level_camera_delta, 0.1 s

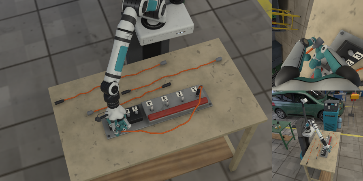R -163 1686 849, 10 88 -46, 28 42 86, 13, tips 0 -21 151, -19 6 94, 7 10 143, -5 10 143, -26 -9 108. Base. Camera 2618, -4 84 54, 100 4 0

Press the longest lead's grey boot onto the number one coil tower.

R510493513491511487487t500526486i500500500m490487489r507488491l500500501
